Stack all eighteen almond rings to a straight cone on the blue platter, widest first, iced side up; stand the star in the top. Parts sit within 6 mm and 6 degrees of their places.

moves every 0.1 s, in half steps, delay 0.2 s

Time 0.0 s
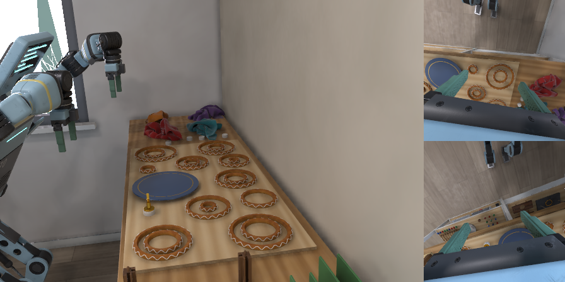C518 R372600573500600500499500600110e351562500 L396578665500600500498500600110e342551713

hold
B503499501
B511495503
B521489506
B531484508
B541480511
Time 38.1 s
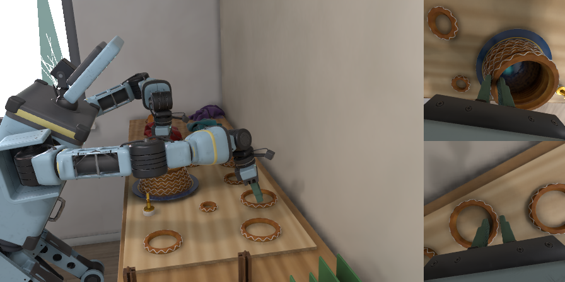C518 R532644549534594498492501400024e450590505 L449630609500600500497500400016e420573681

L500504500498500500510
L500502500498500500508
L500500500500500500500
hold
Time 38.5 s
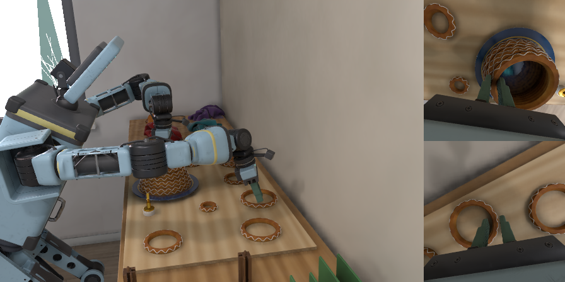C518 R532644549534594498492501400024e450590505 L449632609500600499497499400025e420574681

L500498500
L500488500
L505476505
L523472522500496498500
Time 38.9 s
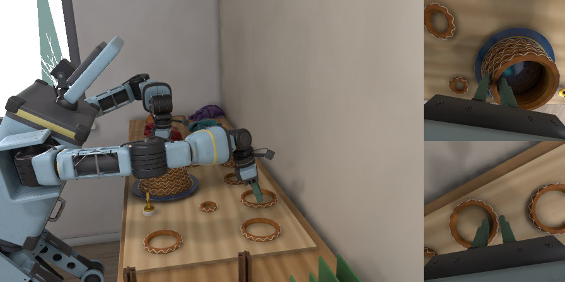C518 R532644549534594498492501400024e450590505 L449631609500600500497500400024e420574681

L545478541501492494500
L564488558501488492500
L575494568501486492500
L579502570503484492500
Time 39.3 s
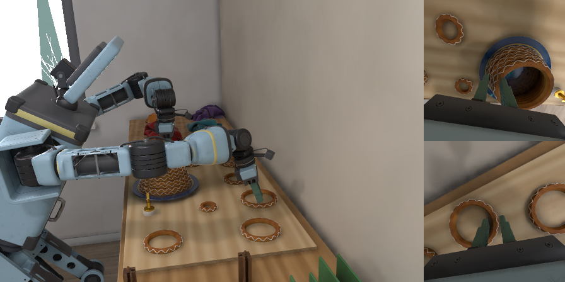C518 R532644549534594498492501400024e450590505 L456626615503600500501500400024e418573684

L579510570503484490500
L579518570501486490500
L577522570501486490500e499512508
L577526570503484490500
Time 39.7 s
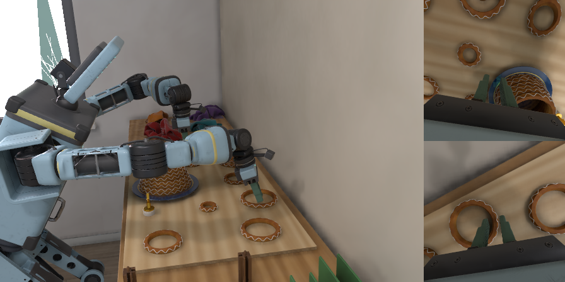C518 R532644549534594498492501400024e450590505 L473627630509600502513501401024e417576687

L577528568504484488500
L575532566501486490500
L575534566501486490500
L575538566502486488500
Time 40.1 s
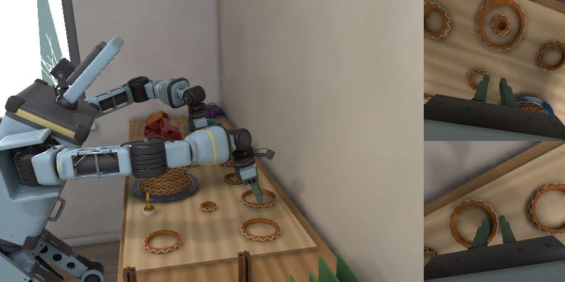C518 R532644549534594498492501400024e450590505 L487632644514599505523501403024e418579687

L572540563504486488500
L561536555503488490500
L550532544501490492500
L536524530501492494500
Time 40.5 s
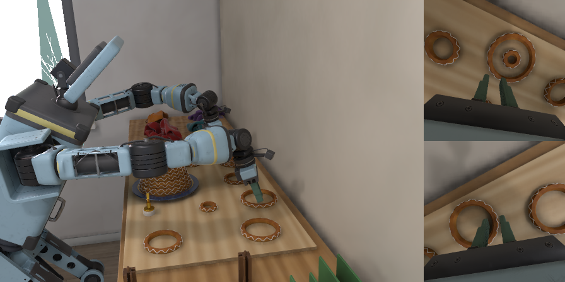C518 R532644549534594498492500400024e450590505 L505641660521597508534500406024e422586683

L522514515
L511506506500498498500
L504502501
hold
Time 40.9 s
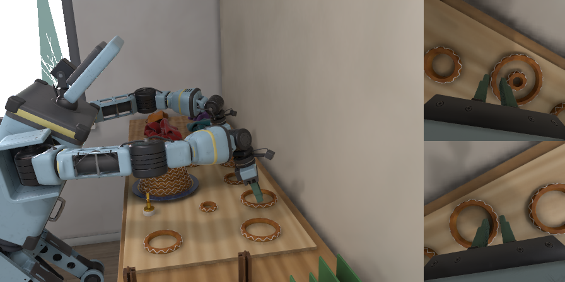C518 R532644549534594498492501400024e450590505 L511645666523597510539500408024e424589680

hold
hold
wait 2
L500514500
L500528500502500498500
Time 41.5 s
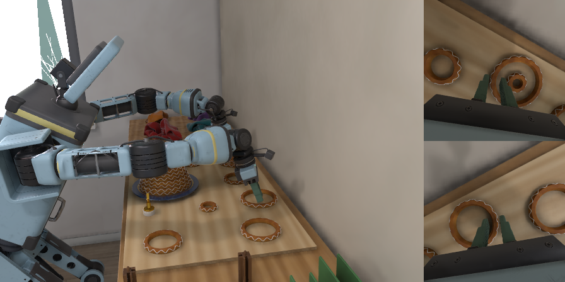C518 R532644549534594498492501400024e450590505 L512645666524597510539499408024e424589680

L500532500
L502526500500500500497
L500516500
L500508500
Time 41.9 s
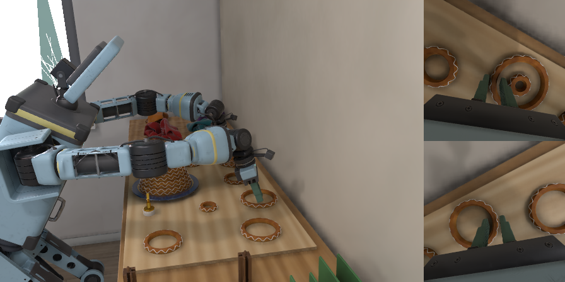C518 R532644549534594498492501400024e450590505 L512651666524596510539500408021e424592680

hold
hold
L500500498500500500496
hold
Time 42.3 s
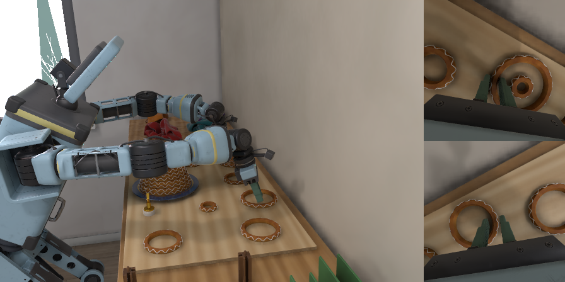C518 R532644549534594498492501400024e450590505 L512652666524597510539500408021e424593680

L500500500500500500496
hold
L500498500500500500496
L500488500
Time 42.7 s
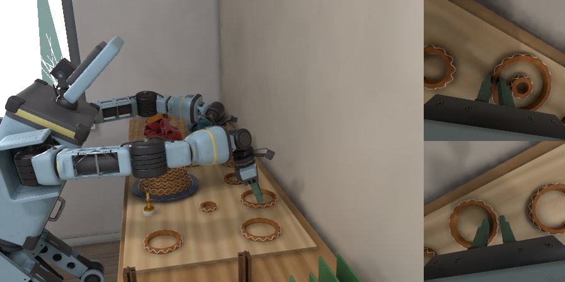C518 R532644549534594498492501400024e450590505 L512652666524597510539500408016e424593680

L498474500500500500505
L493456495500502500500
L484444486500504500500
L466438467500508500500
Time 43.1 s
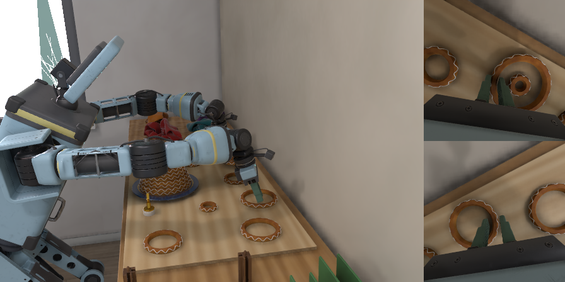C518 R532644549534594498492501400024e450590505 L511647665524597510539500408016e424590681

Re502500500 L449438450500512500500e475452533
L438440442500514500500
L432444439498514502500
L432448437498514502500
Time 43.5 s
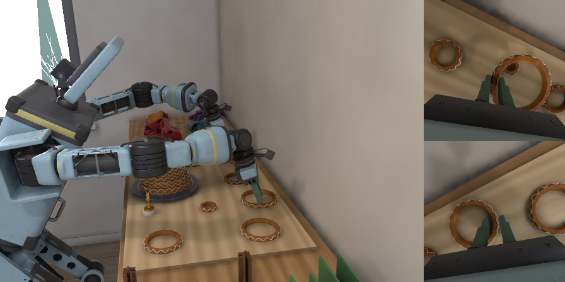C518 R532645549534594498492501400024e450590505 L501634656526596509531500405016e419581687

L433454436500514502500
L431456435500514502500
L429460433500514502500
L427464433500512500500
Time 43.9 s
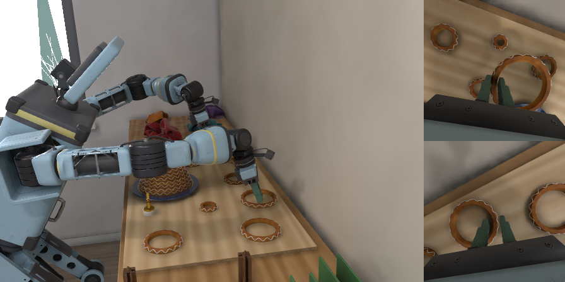C518 R532644549534594498492501400024e450590505 L486623642526596506521500402016e414574690

L425470430500514500500e490470497
L426478428498514502500e495472491
L426484428498514502500e500476486
L424496428500514502500
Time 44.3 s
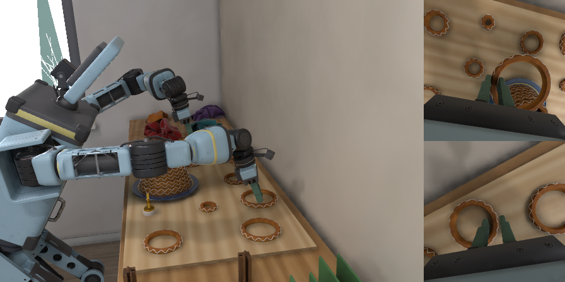C518 R532644549534594498492501400024e450590505 L473617629527596504512501401016e413570690

L425506430500514502500
L436516440500512502500
L450520452498510500500
L466520469498508500500
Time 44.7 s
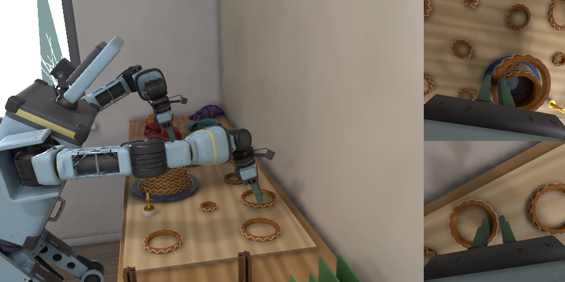C518 R532644549534594498492501400024e450590505 L456617614526596501502500400016e414566686

L479516481
L489508490
hold
hold
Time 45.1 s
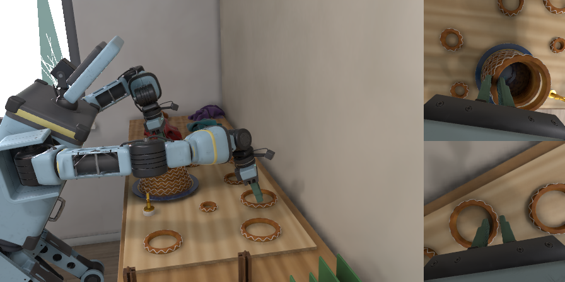C518 R532644549534594498492501400024e450590505 L450621608527596499498500400016e416566683

hold
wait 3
R502514502 L498514500
R501528504498500500500 L498528500
R501532504 L500534500
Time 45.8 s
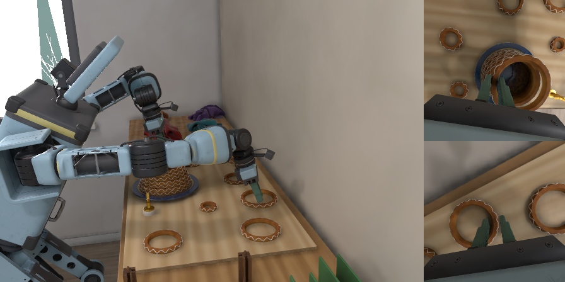C518 R532645549534594498492501400024e450590505 L450622608527596499498500400016e416567683

R500526502500500500497 L500528500
R500516500 L498516500e500500500
R500508500 L498506500
hold
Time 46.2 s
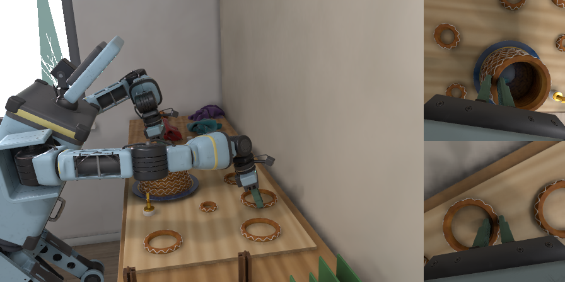C518 R532651549534594497491500400021e450593506 L450628608526596499498500400016e417569683

hold
hold
R500500500500500500496 L500500500500500500510
L500500500500500500508
R500500500500500500496
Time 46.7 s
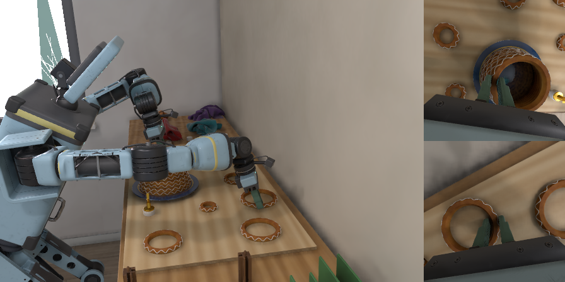C518 R532651550534594497491500400021e450593506 L449628608527596499498500400018e417568683

hold
R500500500500500500496
hold
R500492500500500500496 L500494500
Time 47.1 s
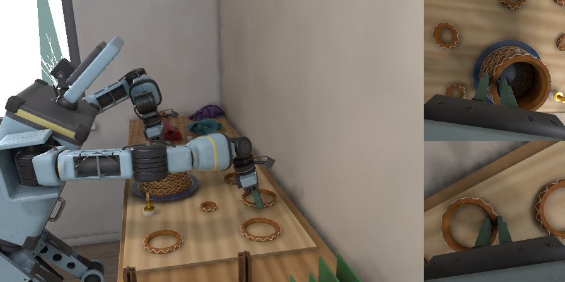C518 R532651550534594497491500400015e450593506 L449628608527596499498500400024e417568683

R500480500 L500480500
R495464503500500500505 L495476518500498502500
R485450506500498500500 L485484550499492504500
R468440513500494500500 L474496579499488508500
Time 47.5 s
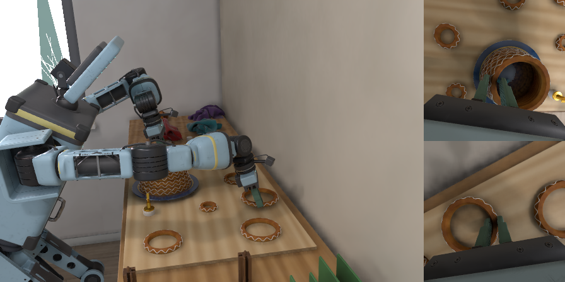C518 R532649550534594497492500400015e450592506 L449626608526596499498500400024e416568683

R444438524500490500500 L470506597499484510500
R427438532500488500500 L466512604499482510500e433520581
R420440533502488500500 L466516606499482510500e426522578
R418444534502488502500e484458471 L466520604499484508500e423530572
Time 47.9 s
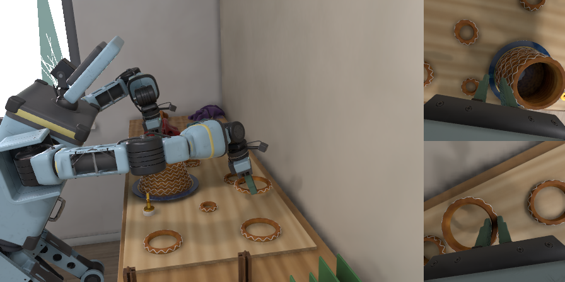C518 R523636553535594499497500400015e448583499 L444625626521598500508499400024e404571701

R416448536500486502500 L467526602499484510500e419534567
R416450538500486502500 L467526602499482510500
R414452538502488500500 L467528602499482510500
R412458538500488500500 L467532602499482510500
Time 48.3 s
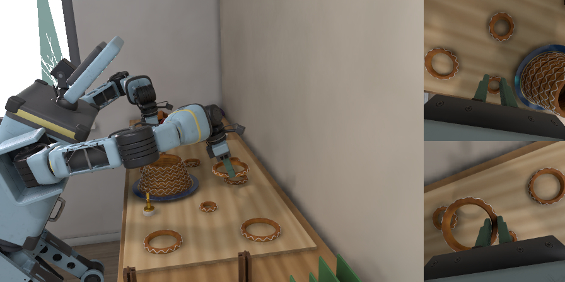C518 R505624561535594502507500400015e444575493 L437630649514599501520498402024e386578715

R410464537500486502500 L469534601499482510500
R407470539500486502500 L469536601499482510500
R405476541502486502500e491472505 L469538599501482510500
R403486540502486502500 L470536591501484508500
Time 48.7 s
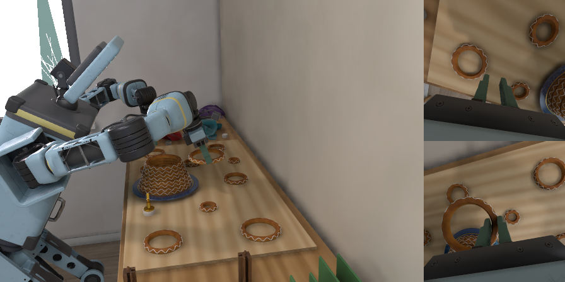C518 R488616568534594505515500401015e443571492 L431636668508600500532498405024e372586722

R403498540500488500500 L475532575499486506500
R412510538500488500500 L482526556499490506500
R427518532500490502500 L488518539501494504500
R448520523502492502500 L495510521502496502500
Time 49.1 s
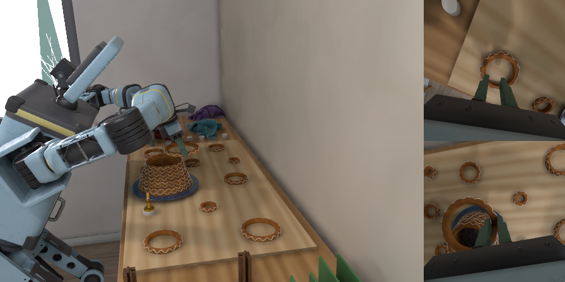C518 R465614577534594509526499403015e442565495 L424644689501600500544499410024e355593726

R465518515502494502500 L499504508
R480510509
R493504503500498500500
hold
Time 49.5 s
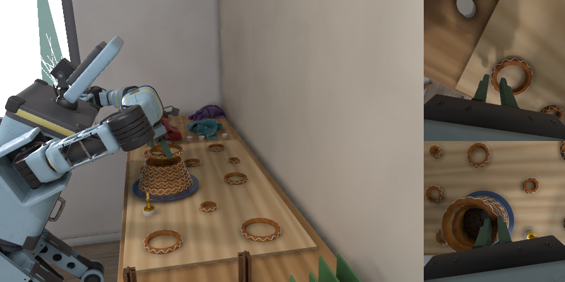C518 R454618581532594511531500405015e443566498 L423646693500600500546500411024e353594726

R500500500
hold
R500500500
hold
hold
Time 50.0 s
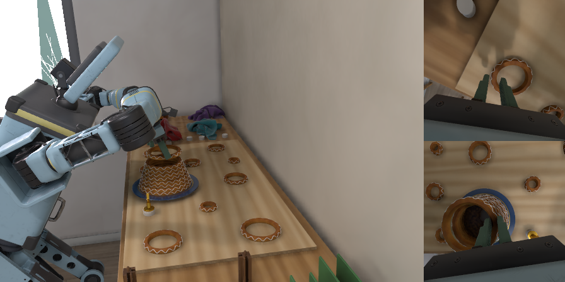C518 R454618581533594511532500405015e443566498 L423646693500600500546500411024e353594726

R496514497e498498498
R494528497
R496532499
R498528500
R498516500
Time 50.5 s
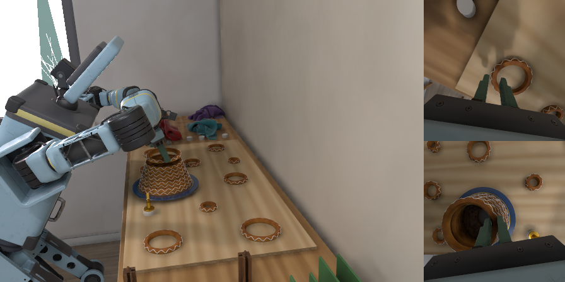C518 R453623581533594511532500405015e443567498 L423646693500600500546500411024e353594726

R500506500500500500510
R500502500500500500509
hold
hold
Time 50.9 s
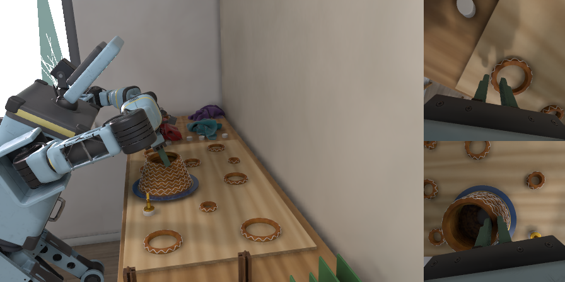C518 R453625581533594511532500405025e443568498 L423646693500600500546500411024e353594726

R500498500
R500488500
R505478497500502500500
R522480477500508502500
R539490453499514504500
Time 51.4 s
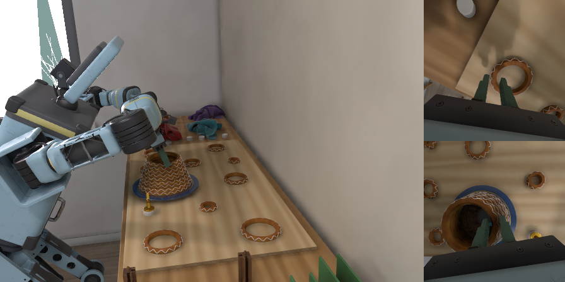C518 R453624581533594511532500405024e443568498 L423646693500600500546500411024e353594726

R556500433501520506500
R564506424501524508500
R566510423501524508500e483516449
R566514423501524508500
